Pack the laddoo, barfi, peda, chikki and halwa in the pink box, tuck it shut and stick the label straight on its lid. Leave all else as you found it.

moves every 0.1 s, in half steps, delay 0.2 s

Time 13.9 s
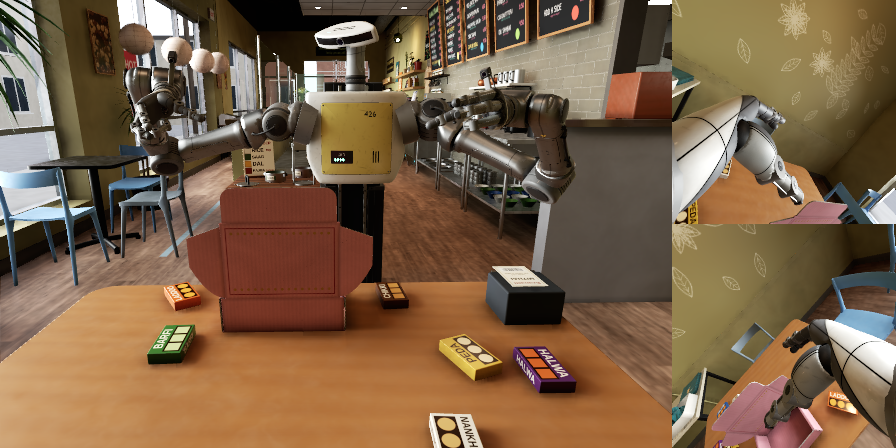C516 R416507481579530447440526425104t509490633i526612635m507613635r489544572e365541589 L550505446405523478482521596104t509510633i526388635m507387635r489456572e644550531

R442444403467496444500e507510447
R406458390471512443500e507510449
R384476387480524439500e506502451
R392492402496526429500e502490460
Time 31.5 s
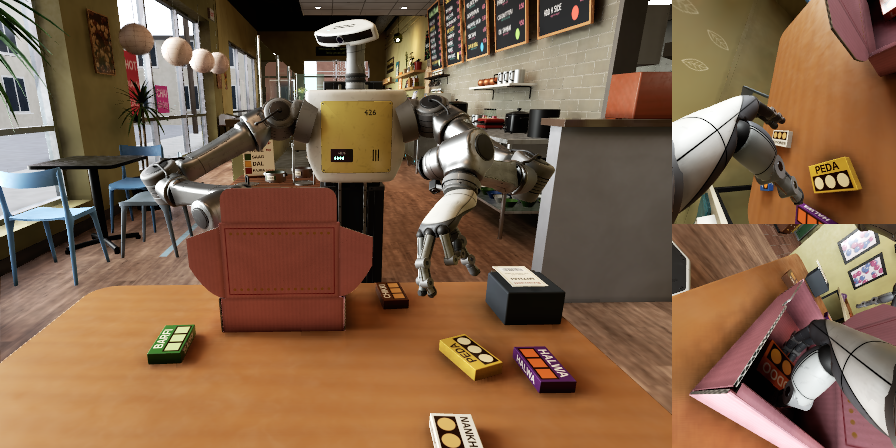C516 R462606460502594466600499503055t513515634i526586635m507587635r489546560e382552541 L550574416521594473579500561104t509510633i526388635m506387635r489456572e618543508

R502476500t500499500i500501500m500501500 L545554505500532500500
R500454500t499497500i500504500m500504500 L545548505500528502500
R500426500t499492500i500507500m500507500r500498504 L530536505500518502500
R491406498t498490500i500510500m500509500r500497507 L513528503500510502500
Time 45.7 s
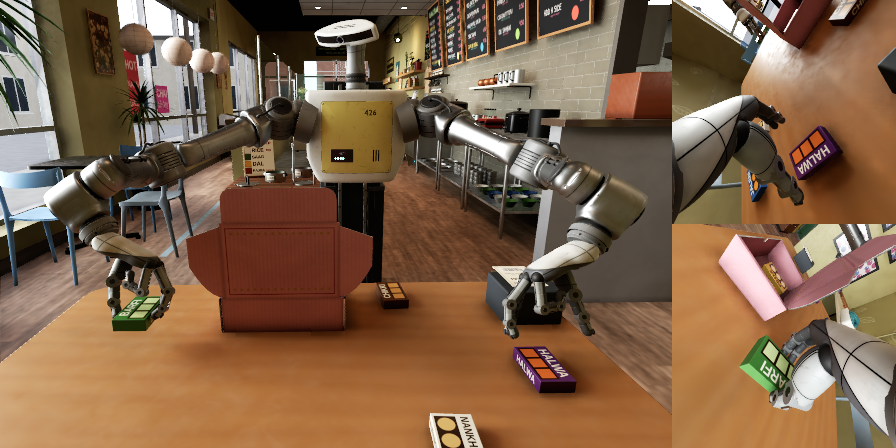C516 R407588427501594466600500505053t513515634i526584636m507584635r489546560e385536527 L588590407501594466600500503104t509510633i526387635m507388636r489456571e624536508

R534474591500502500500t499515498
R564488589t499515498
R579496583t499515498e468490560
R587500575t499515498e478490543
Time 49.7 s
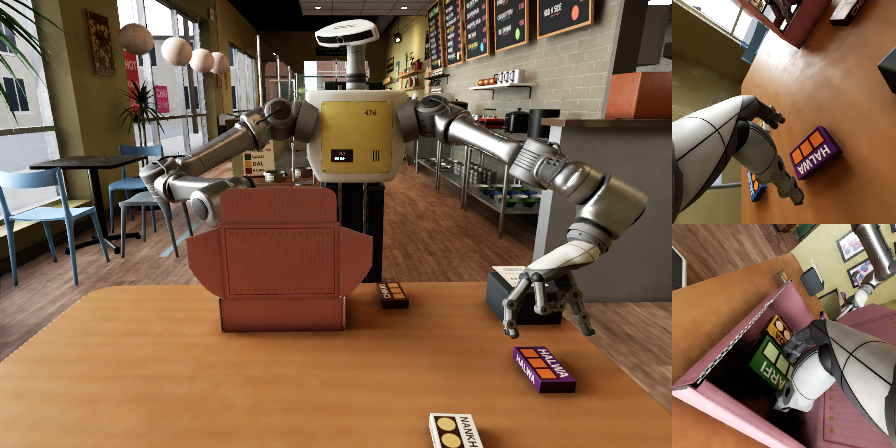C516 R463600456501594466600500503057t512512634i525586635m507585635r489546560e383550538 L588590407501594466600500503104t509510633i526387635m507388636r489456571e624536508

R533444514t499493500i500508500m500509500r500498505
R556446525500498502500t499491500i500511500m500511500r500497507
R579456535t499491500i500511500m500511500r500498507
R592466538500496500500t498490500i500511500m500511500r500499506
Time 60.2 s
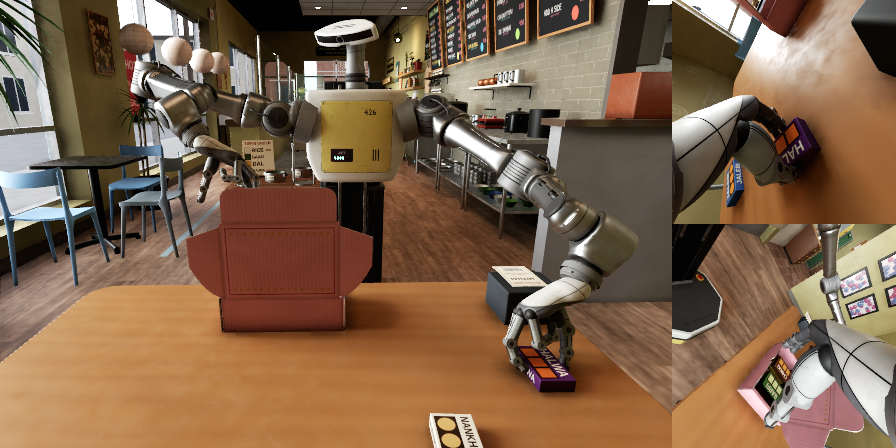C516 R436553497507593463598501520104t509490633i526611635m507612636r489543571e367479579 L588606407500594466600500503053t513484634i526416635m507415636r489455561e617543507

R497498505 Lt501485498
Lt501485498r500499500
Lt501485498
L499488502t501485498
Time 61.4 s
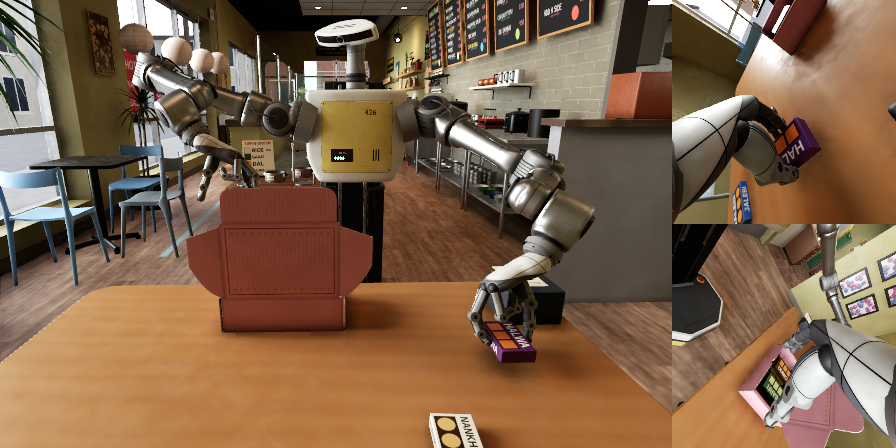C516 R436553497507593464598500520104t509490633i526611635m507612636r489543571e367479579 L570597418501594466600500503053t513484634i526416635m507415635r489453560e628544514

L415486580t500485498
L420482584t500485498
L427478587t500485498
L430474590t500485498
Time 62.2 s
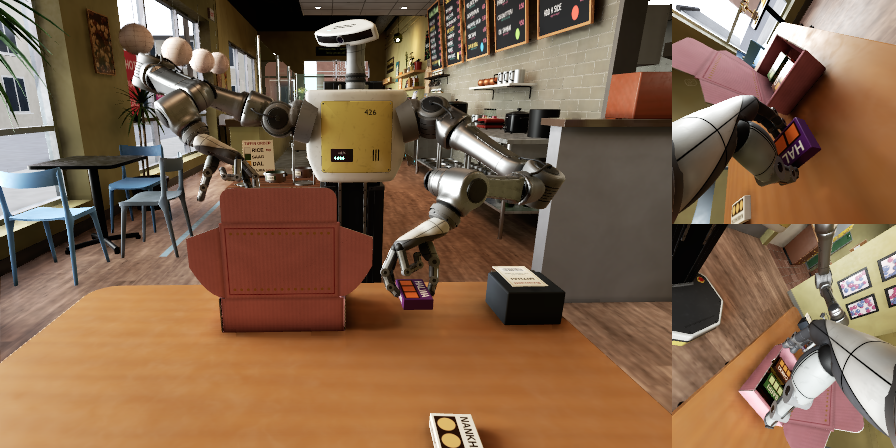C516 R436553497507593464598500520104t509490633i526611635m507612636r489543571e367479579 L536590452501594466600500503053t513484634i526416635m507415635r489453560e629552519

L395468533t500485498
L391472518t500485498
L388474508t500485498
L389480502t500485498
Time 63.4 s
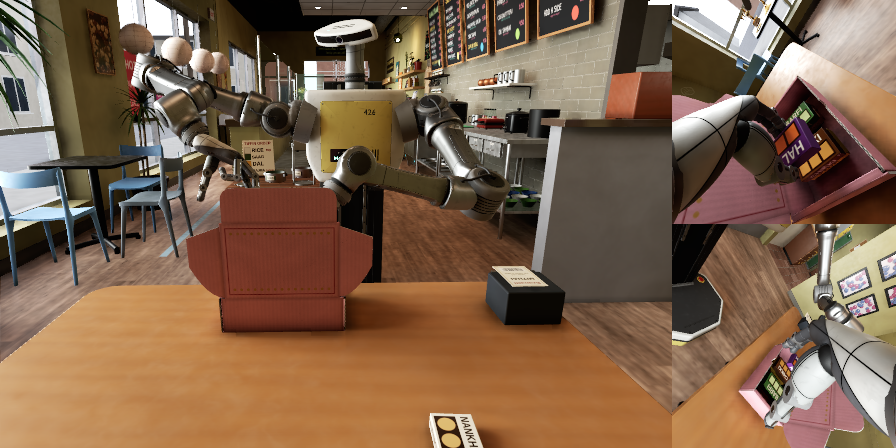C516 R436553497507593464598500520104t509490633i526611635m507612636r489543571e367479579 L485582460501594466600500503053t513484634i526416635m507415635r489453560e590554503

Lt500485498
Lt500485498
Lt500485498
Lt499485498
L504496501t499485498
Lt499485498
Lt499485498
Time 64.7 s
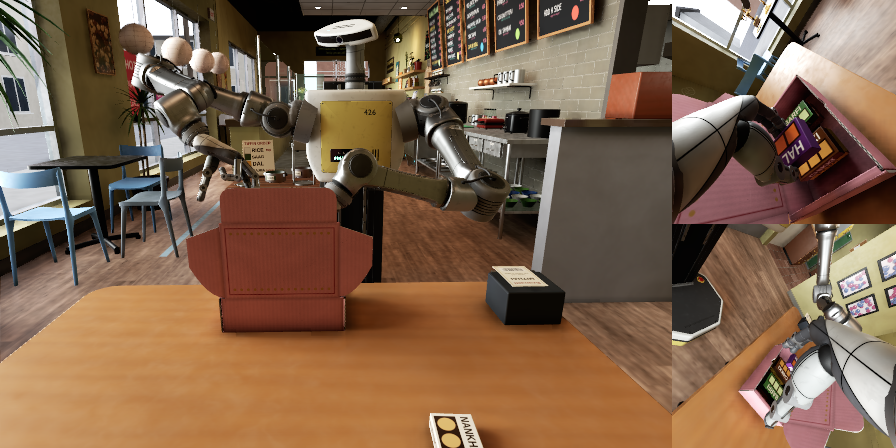C516 R436553497507593464598500520104t509490633i526611635m507612636r489543571e367479579 L485583460500594466600500502053t513484634i526416635m507415635r489453560e591554503

L500544502t499485498
L501536504t499485498
L503524503t499485498
L502512501t499485498
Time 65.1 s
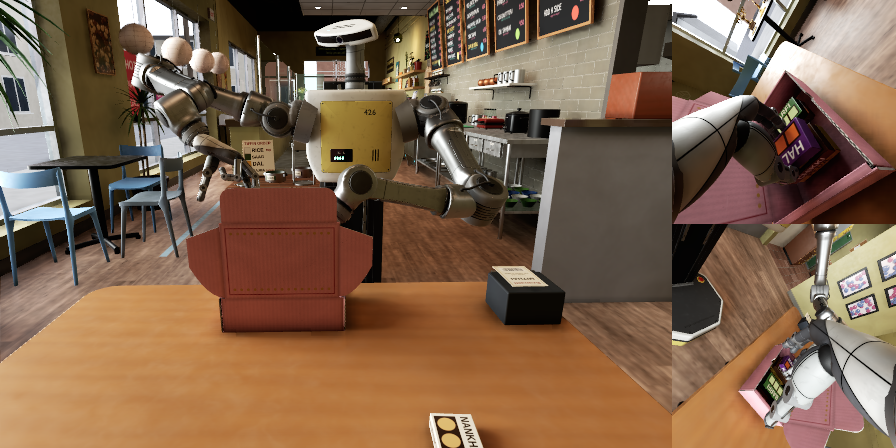C516 R436553497507593464598500520104t509490633i526611635m507612636r489543571e367479579 L485592460500594467600500499053t513484634i526416635m507415635r489453560e591558505

Lt499485498
Lt499485498
Lt499485498
Lt499485498
Lt499485498
Lt499492499i500504500m500503500
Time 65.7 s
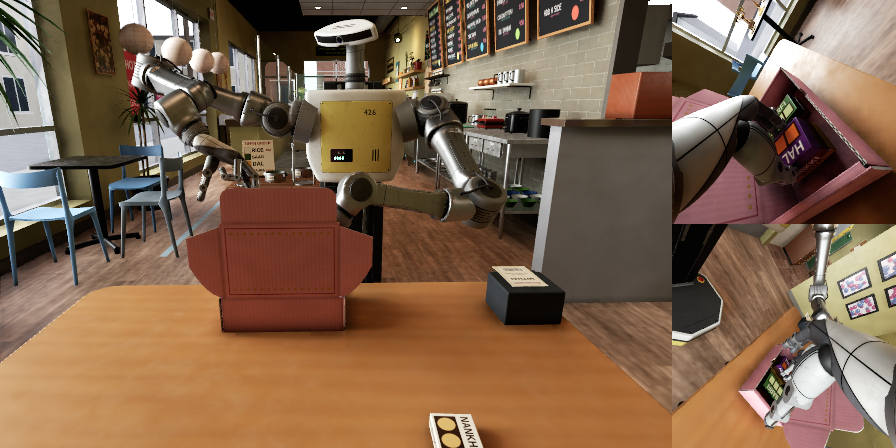C516 R436553497507593464598500520104t509490633i526611635m507612636r489543571e367479579 L485594460500594466600500499053t513484634i526416635m507415635r489453560e591559506

Lt500501500i500501500m500501500
L501496504i500499500m500499500
L501494504
L502486501t500499500i500499500m500499500
L502474501t500501500i500499500m500499500
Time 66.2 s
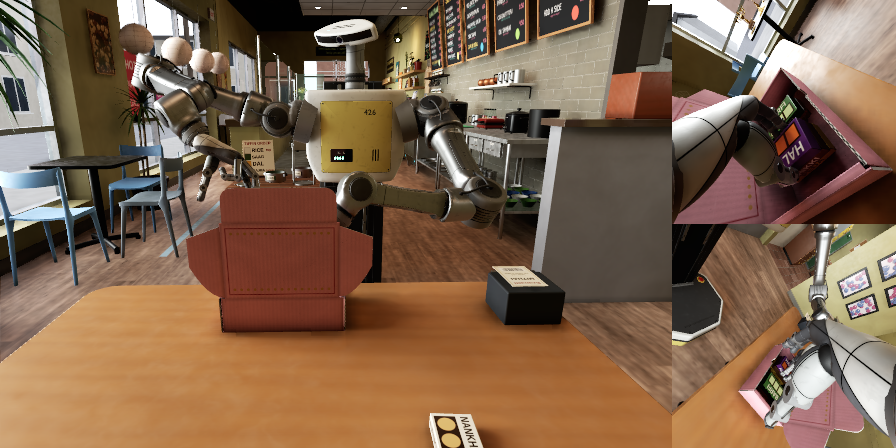C516 R436553497507593464598500520104t509490633i526611635m507612636r489543571e367479579 L485594460500594466600500499056t512487634i526414635m507414635r489453560e591559506

L502452501t499504500i500495500m500495500
L502428501t499507500i500492500m500492500r500502505
L502418501t499509500i500490500m500490500
L502428501t498510500i500489500m500490500r500501506
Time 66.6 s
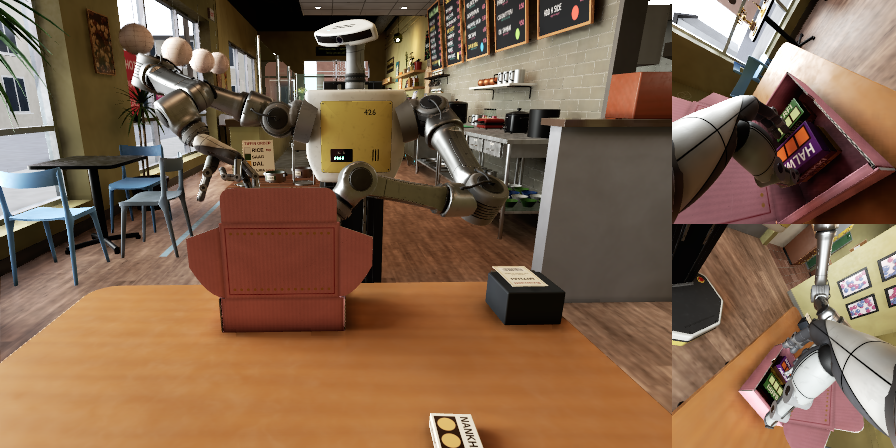C516 R436553497507593464598500520104t509490633i526611635m507612636r489543571e367479579 L485585460499594466600500499065t512490634i526409635m507409636r489454562e591555503

L502450501t498510500i500489500m500489500r500501506
L500476502t498510500i500489500m500489500r500501505
Lt499510499i500491500m500489500
Lr500501502
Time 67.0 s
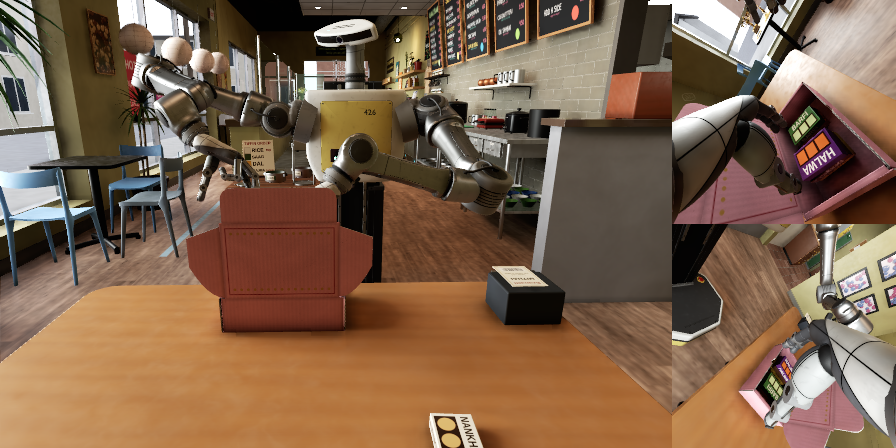C516 R436553497507593464598500520104t509490633i526611635m507612636r489543571e367479579 L485574460500594466600500499093t510504634i526394636m507395636r489456570e591549500

L502498501i500497499
R501494504 L502494501
R501484504e498492499 L502484501e500486500
R501470504e498480499 L503472503e500470500
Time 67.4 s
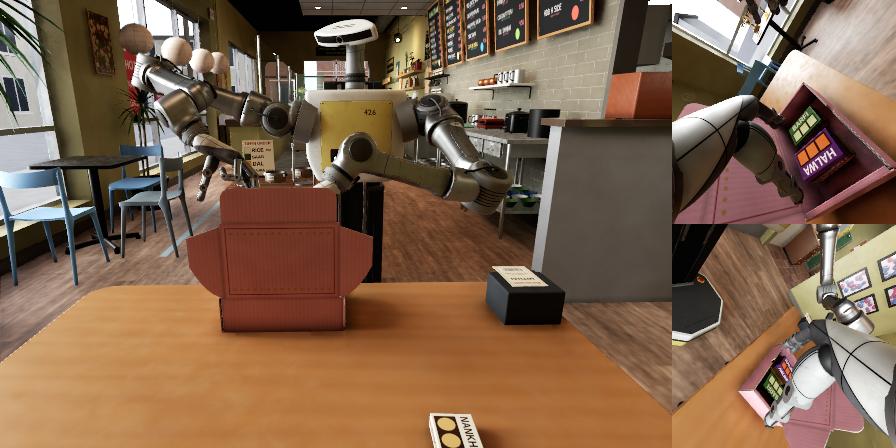C516 R436553497507593464598500520104t509490633i526611635m507612636r489543571e367479579 L485574460500594466600500499104t509510633i526391636m507388636r489457572e591548500

R503456503498500500500e498468499 L503458503i500496499e500458500
R501448504e500458500 L503448503e498452499
R501440504e500452500 L500440502e497448497
R501446504e498460500 L500446502e497450497
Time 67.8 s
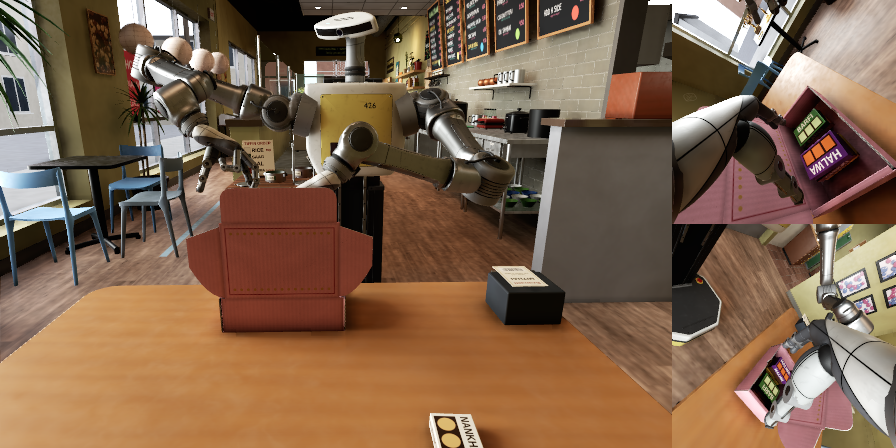C516 R436545497507593463598500520104t509490633i526611635m507612636r489543571e368470579 L485566460500594466600500499104t509510633i526389635m507388636r489457572e591541500

R501454504e498466499 L500454502e498456499
R501458504e497468497 L502458501e498458500
R501456504e495468497 L502456501e498458500
R501454504e496468499 L503454503e498456500
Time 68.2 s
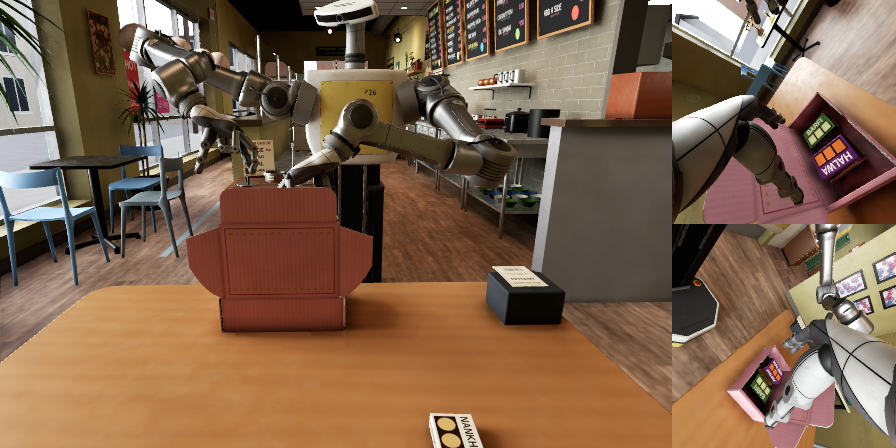C516 R436535497507593463598500520104t509490633i526611635m507612636r489543571e368460579 L485556460500594466600500499104t509510633i526388635m507388636r489457572e591531500

R501456504e495470497 L503458503e498458500
R501454504e497466497 L502454501e498456500
R501454504e495466497 L500454502e498456500
R501458504e493470498 L500458502e498456500
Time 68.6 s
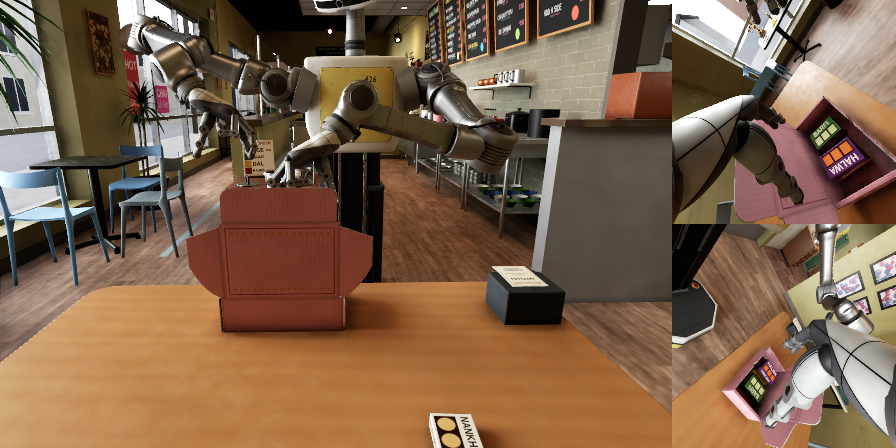C516 R436525497507593463598500520104t509490633i526611635m507612636r489543571e368451579 L485547460500594466600500499104t509510633i526388635m507388636r489457572e591522500

R501468504e491482496 L501468504e499464502
R501482504 L502482501
hold
hold
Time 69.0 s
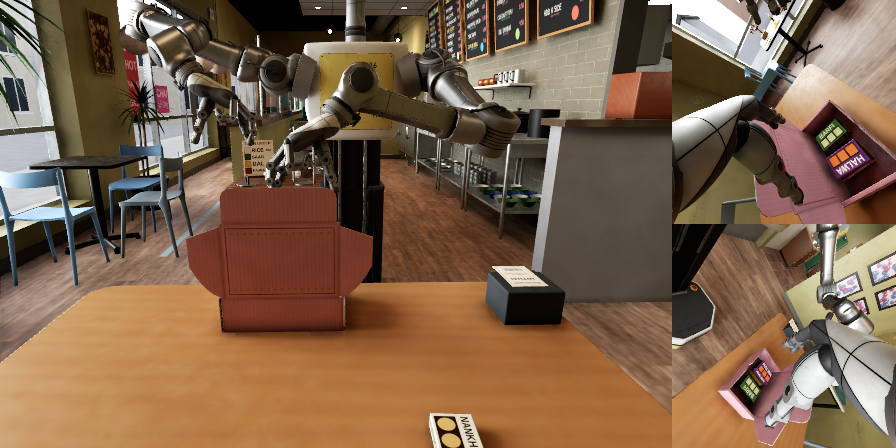C516 R436519497507593463598500520104t509490633i526611635m507612636r489543571e367445579 L485540460500594466600500499104t509510633i526388635m507388636r489457572e591515500

hold
L503496503
hold
hold
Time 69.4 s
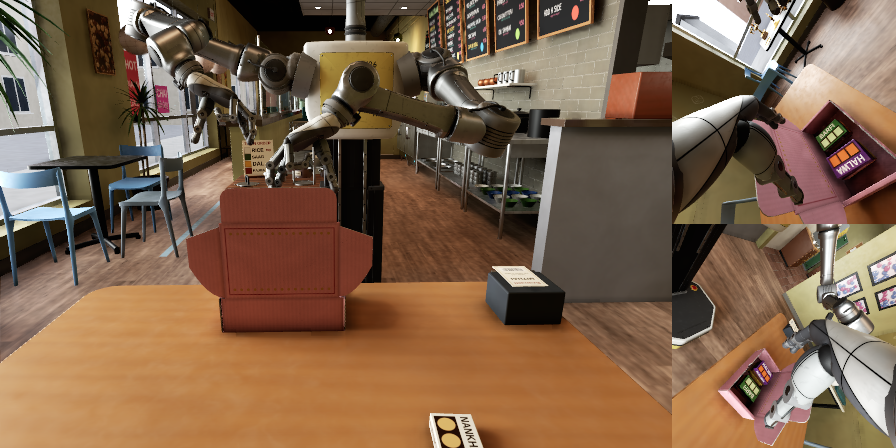C516 R436519497507593463598500520104t509490633i526611635m507612636r489543571e367445579 L485541460500594466600500499104t509510633i526388635m507388636r489457572e591515500

R501496504 Lr500501508
Li499500500r499495533
Lr499469554
Lr499441548
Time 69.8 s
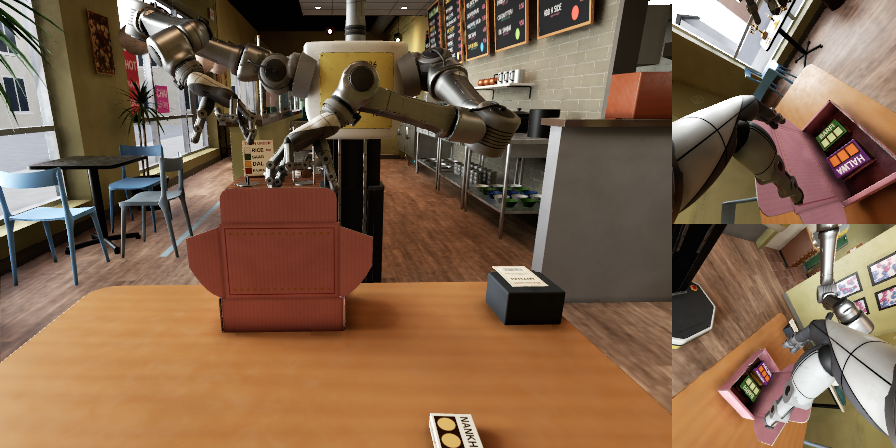C516 R436519497507593463598500520104t509490633i526611635m507612636r489543571e368445579 L485541460500594466600500499104t509510633i526388635m507388636r489459585e591515500

Lr501443524
hold
Lr501483498
Lr500490498
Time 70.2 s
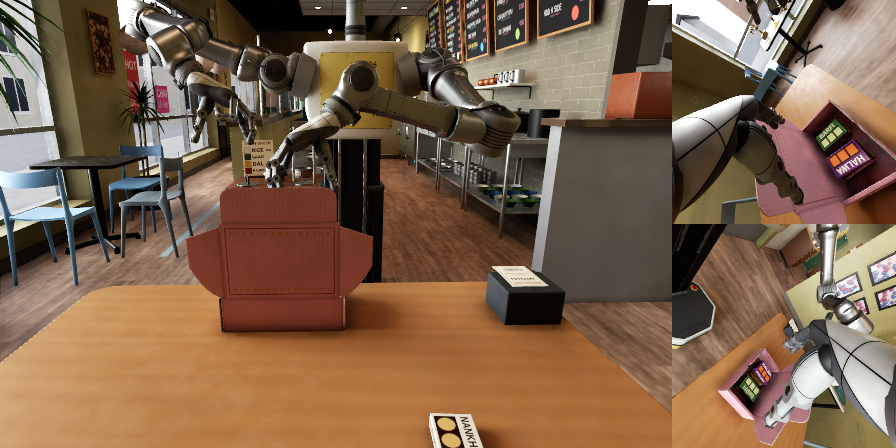C516 R436519497507593463598500520104t509490633i526611635m507612636r489543571e368445579 L485540460500594466600500499104t509510633i525388635m507388636r489396633e591515500

Lr500494499
Rr500499508
Ri499501500r499505534
Rr498530555
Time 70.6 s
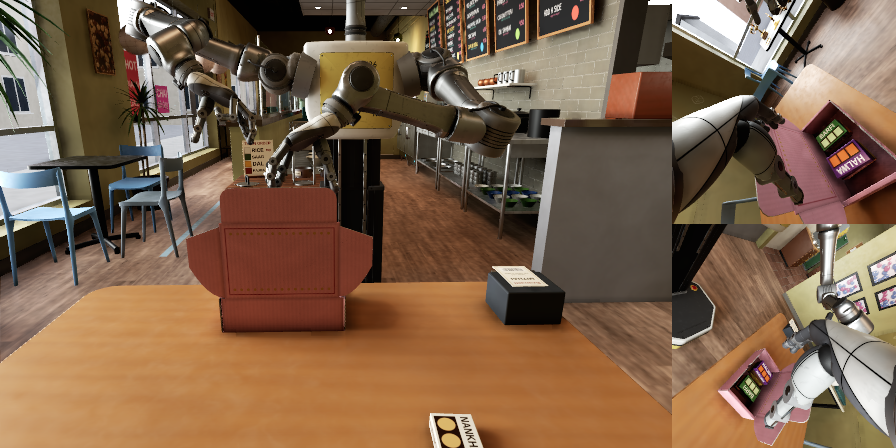C516 R436519497507593463598500520104t509490633i526611635m507612636r489543573e368445579 L485540460500594466600500499104t509510633i525388635m507388636r489387631e591515500

Rr496559549
Rr500562523
Rr502538503
Rr502517497
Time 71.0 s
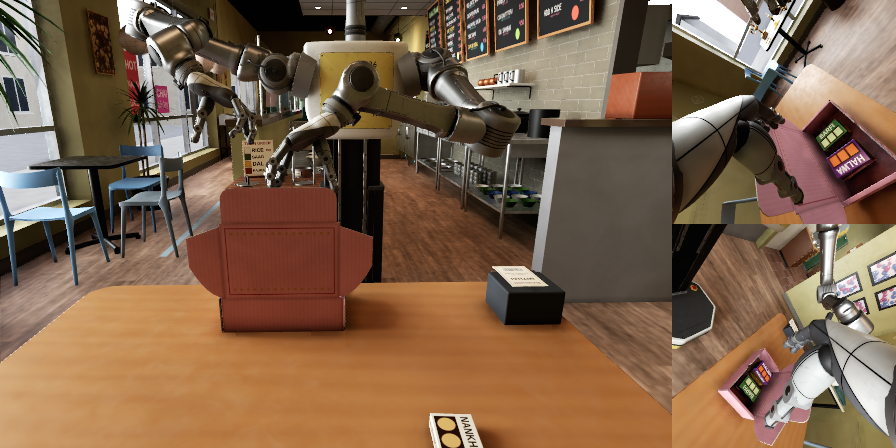C516 R436519497507593463598500520104t509490633i525612635m507612636r486597634e368445579 L485540460500594466600500499104t509510633i525388635m507388636r489387631e591515500

Rt500503501i500498501r501503499
R491498496501506496500t501506501i500495501m500496500r501497499 L520500499498502500500
R475500484502512491500t501509501i500491501m500493500r500492500 L545506497496504501500
R455506468503520487500t502510500i500492500m500490500r500490500 L575512493494504501500
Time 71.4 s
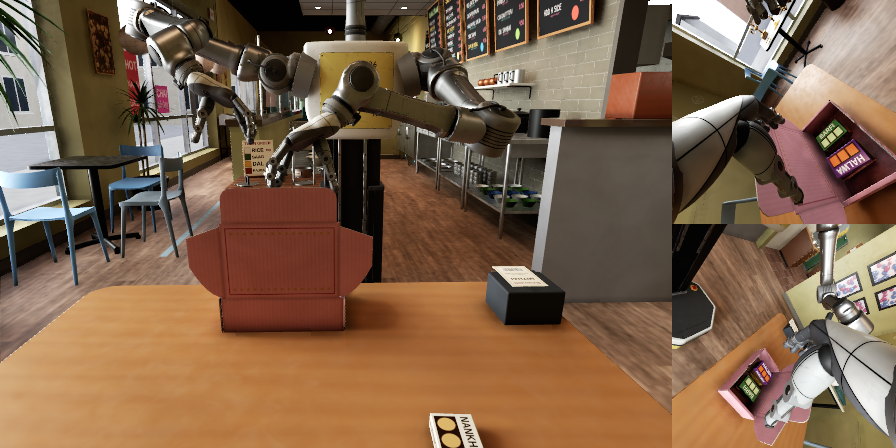C516 R435519496507593463598499518101t509493634i525609636m507611636r488610631e368444579 L486541460499594466600500499104t509510633i525388635m507388636r489387631e592515500

R439512456504526483500t502509500i500497498m500490500r500490500 L598516489494504501500
R427518449505532478500t501509500m500490500r500490500 L612518486492506502500
R421522448502534477500t501508500i500497499m500490500r500495500 L614518487492506502500
R420526446500534477500t500503500i500494500m500495500r500495500 L614518487492506502500
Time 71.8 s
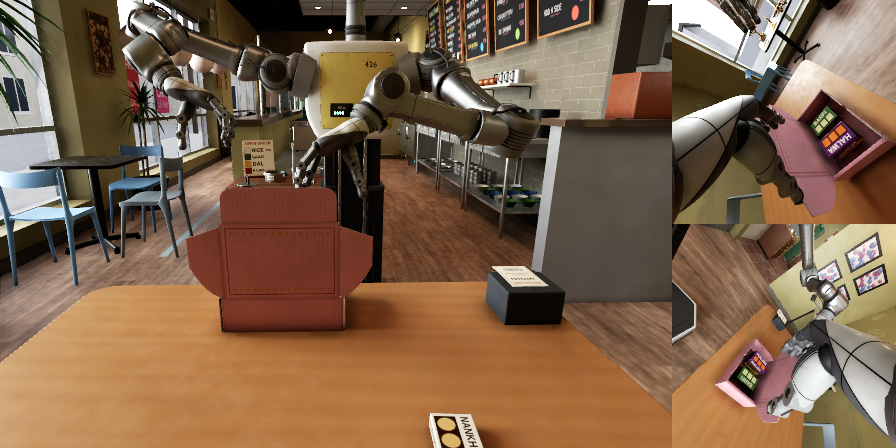C516 R424522487513593465599486501077t511505634i524600636m507598636r489597631e367447579 L504544457497592461600501495104t509510633i525388635m507388636r489387631e609516506

R423526448498532478500t500502500i500496500m500496500r500496500 L614520487490506501500
R430528446498532478500t500502500i500497500e479594497 L614520487490508501500
R436530442496532478500i500496500e480616501 L616520487490508501500
R451532438496534478500e484628496 L616520487490508501500
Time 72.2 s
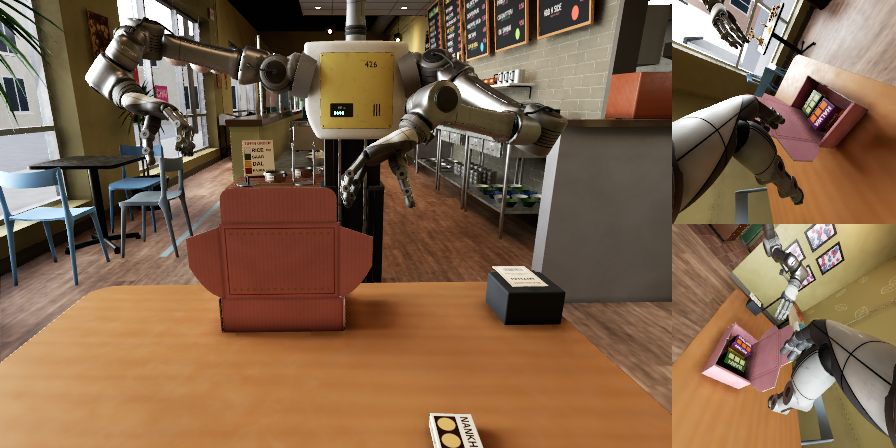C516 R408527475520590461593469478067t512510634i524594636m507592636r489592631e363460578 L528548454494589455599502490104t509510633i525388635m507388636r489387631e629515517

R469532436495534479500t500503500i500499500m500498500e496614491 L614520487490506501500e538486529
R503528439493534479500t500499500m500499500 L614520487490506502500e561478554
R538524447493534479500t500499500i501500500m500501500 L617522489488508503500
R570514459491532480500t500499500i500499500m500501500 L619520488488508503500
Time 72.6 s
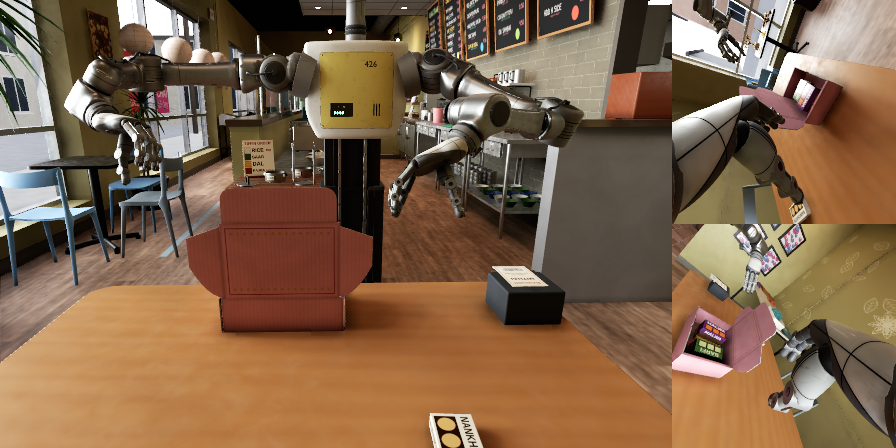C516 R400535461525585454578454458063t512512634i524592636m507590636r489591631e362482577 L551552450490586449599502484104t509510633i525388635m507388636r489387631e644511529

R590512471489532480500 L615522491490508501500
R598506479487534481500 L598524496490508501500
R602502486484532479500 L573530502488508501500
R603500492484532479500e511482439 L512528507488508501500
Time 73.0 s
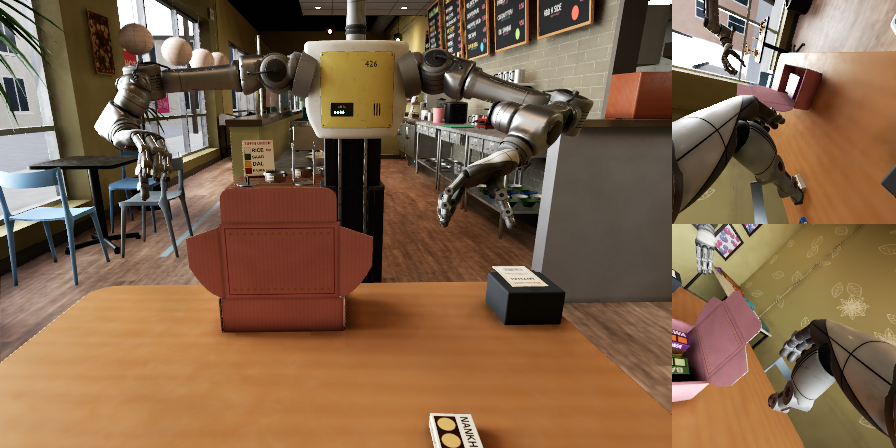C516 R416538453525578443559441445064t512511634i524591636m507591636r489591631e362483573 L574557448485581443598502478104t509510633i525388635m507388636r489387631e654506540

R606500496485532481500e512518441 L442520507490508501500
R607502497485532481500e519554437 L399518493490506501500
R609504497485532481500e529590435 L392524474490506501500
R613502496483532484500e539616434 L408532453490506502500
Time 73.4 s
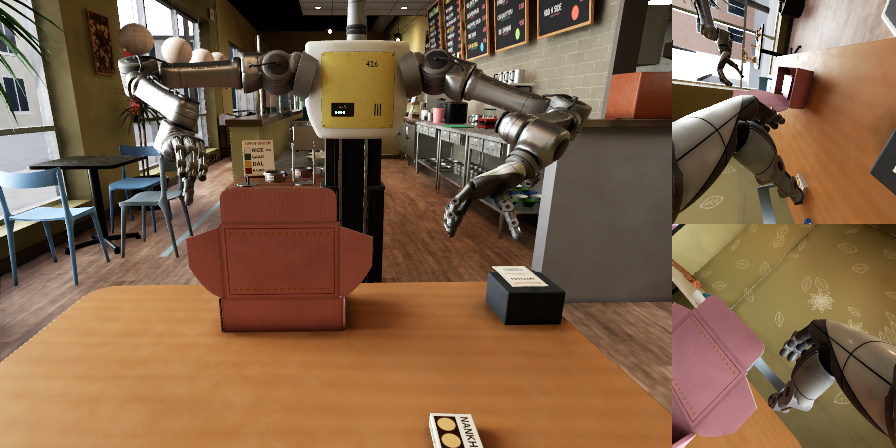C516 R438539451520568429536428441064t512511634i524591636m507591636r489591631e365485561 L567562447481576438596501473104t509510633i525388635m507388636r489387631e651512539

R617502497484532486500 L424538439490508502500
R619500498484530486500 L448536441492506502500
R617500499482528488500e599654442 L468526457494504501500
R597498500485524489500e595634461 L483514473
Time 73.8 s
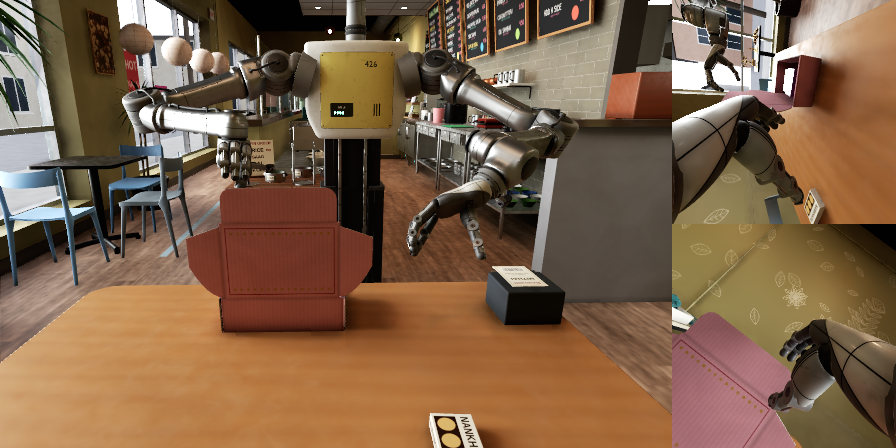C516 R461539449510558419513419443064t512511634i524591636m507591636r489591631e376511547 L551570436477572435595501468104t509510633i525388635m507388636r489387631e637521528

R569498503490516492500e578594476 L492504485496500499500
R540498502493510496500 L497500497
R521500503 L498500500
R509498502
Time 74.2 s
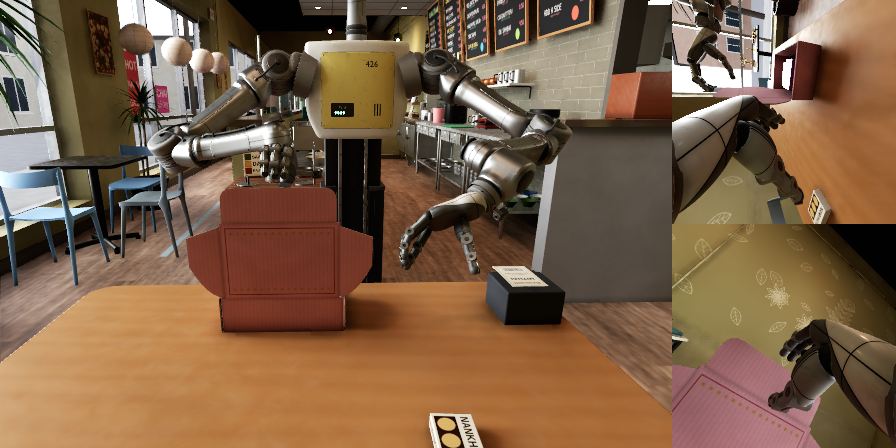C516 R476539449502551414501414449064t512511634i524591636m507591636r489591631e392532541 L548572432477570433594500467104t509510633i525388635m507388636r489387631e633522525

R502498500498500500500
hold
hold
hold
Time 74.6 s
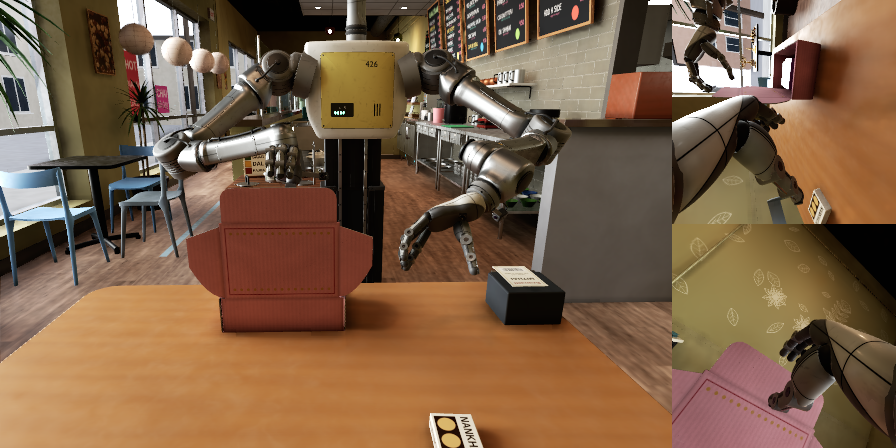C516 R477539448502550413501413450064t512511634i524591636m507591636r489591631e394534540 L548572431477571433594500467104t509510633i525388635m507388636r489387631e633522525

hold
hold
L499498504
hold
L499498502
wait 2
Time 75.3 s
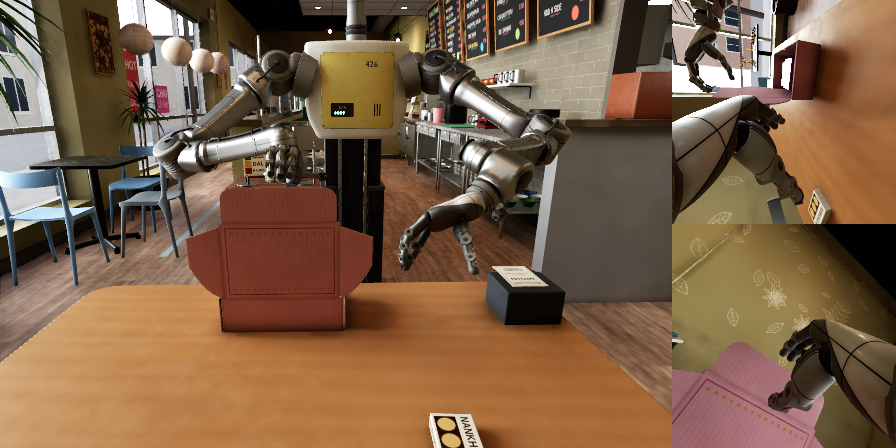C516 R477539448502550413501413450064t512511634i524591636m507591636r489591631e394534540 L548572431477570433594500467104t509510633i525388635m507388636r489387631e633522525

R498508492496500499500 Lt501496501i500502501m500502500r500502500
R497518480492500500500 Li500501500m499500500r500504500
R497526472490500501500 Lt500492502i500503501m500502500
R496528470490500501500 Lt500499500i500501500m500502500
R498526478492500500500 Lt500498501i500502501m500501500
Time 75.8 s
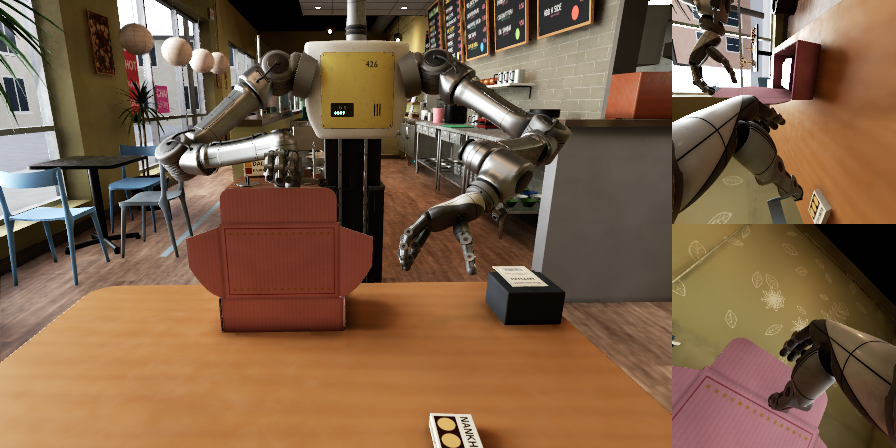C516 R477542444502546411501411454064t512511634i524591636m507591636r489591631e395536541 L548572432477571433594500467100t509505634i525390635m506389636r489390631e633522525

R499520488494500500500 Lt500494501i500504501m500501500
R499514496492500500500 Lt500502499i500496499
R500512500489500499500 Lt499504499i500497499m500499500
R501508504483500498500 Lt499499500i500499500m500502500
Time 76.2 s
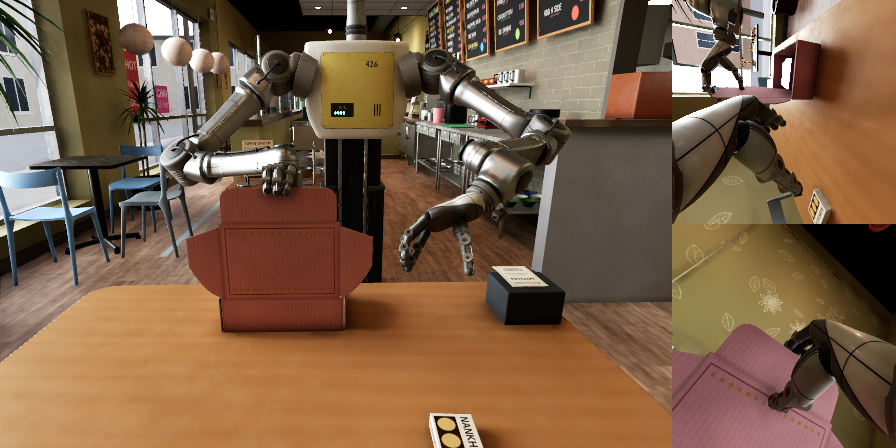C516 R477547440502541409501409459064t512511634i524591636m507591636r489591631e398539542 L548572431477571433594500467093t510501635i525393636m507390636r489391631e633522525

R500504506479500499500 Lt500502500i500499500m500501500
R500504508477500500500t500503500i500498500m500499500r500497500 Lt499500500i500499500m500499500
R500504506475500500500t500507500i500495500m500497500r500495500 Lt500496501i500503501m500501500
R500506506475500500500t501512499i500493500m500496499 Lt500488502i500507502m500503500
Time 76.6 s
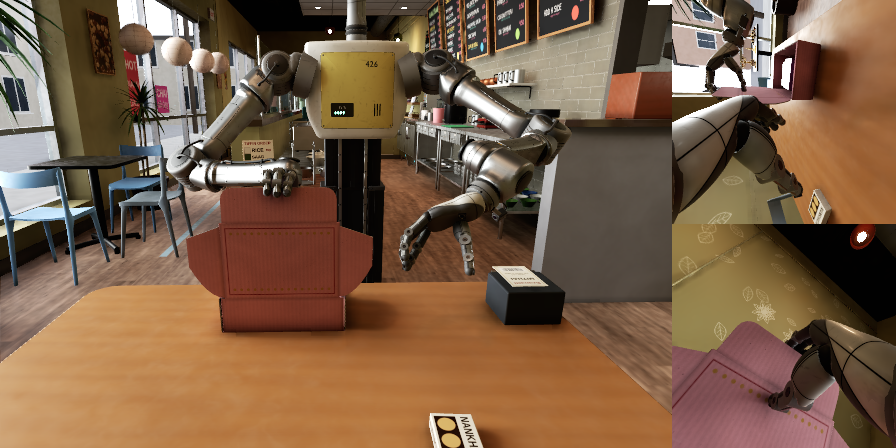C516 R477548441502528404500404472065t512511634i525592636m507591636r489591631e401544545 L548572432477570433594500467098t509505634i525390636m507391636r489391631e633522525

R499506504475500500500t500512499 Lt500487501i500507501
R500506506475500500500t500509499 Lt499491501i500505501m500502500
R500508508477500500500t500504500i500495500 Lt499496500m500502500
R501512518485500500500t500501500i500496500m500501501r500499500 Lt498514497i500493498m500498500
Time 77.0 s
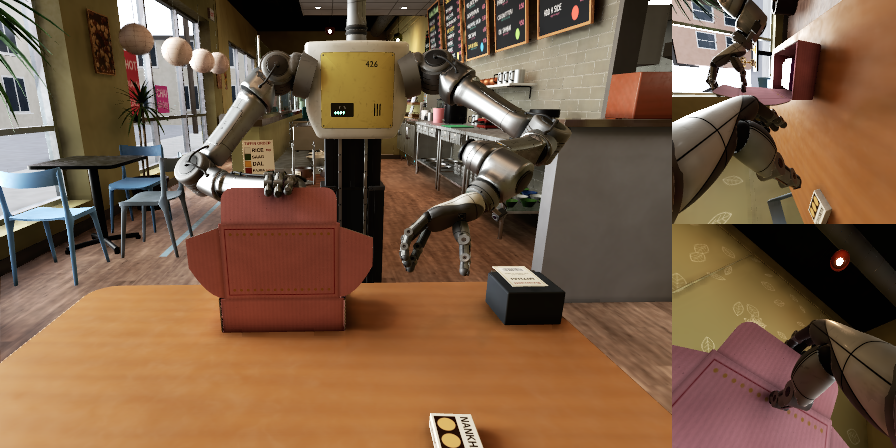C516 R477548442502513401501401487058t513515634i525592636m507587635r489588631e405549548 L548572432477570433594500467080t511492636i525398637m507394636r489391631e633522525

R499516529t499500500i500497500 Lt498515497
R499520537500502500500t499497500i500497500m500502500r500499500e497508519
R498526540504502499500r500499500e493506522
R499532537508500500500t499495500m500502500r500501500
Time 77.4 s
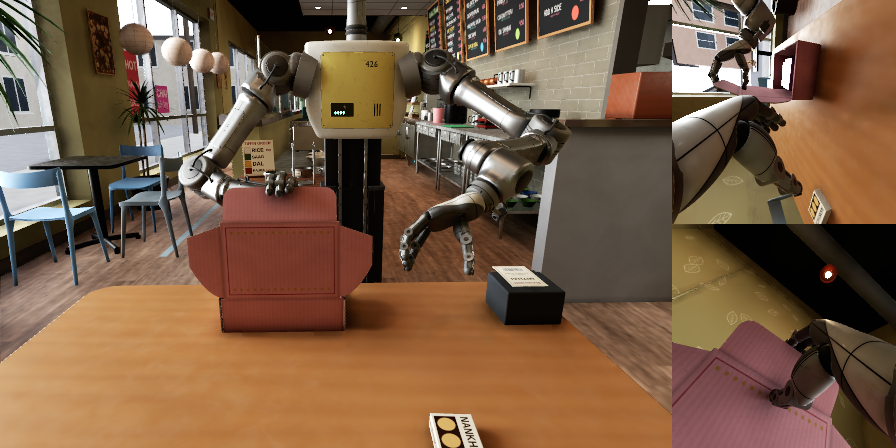C516 R477550447502507400500400493060t513516634i525596635m507588635r488590631e405551551 L548572432477570433594500467097t509505634i525392636m507392636r489391631e633522525

R498536533508500500500i500491501
R498536525511500501500i500488501m500501500
R499532519511500501500i500487501r500497500
R500526515513500501500i500488500r500497500
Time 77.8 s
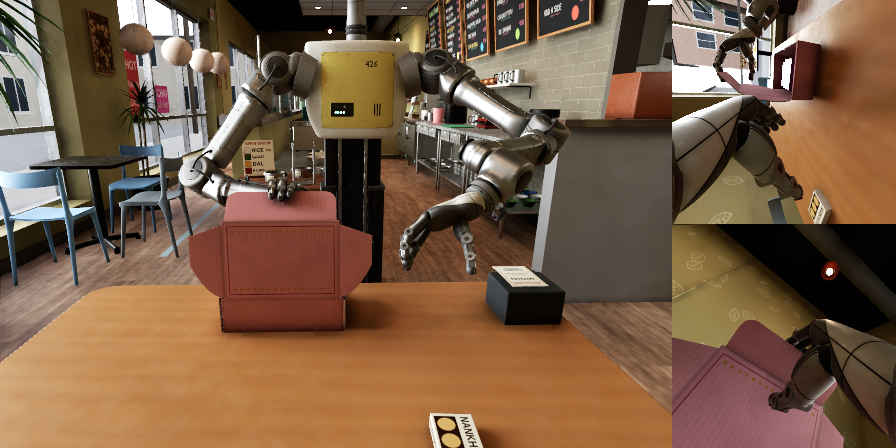C516 R476556454502512401500401488066t512511634i525596635m507591635r488593631e404552556 L548572432477570433594500467098t509506634i525391635m507392636r489391631e633522525

R499524513515500500500i499490500
R500520506515500500500
R500518500515500500500
R499520494515500500500m500498500r501497500
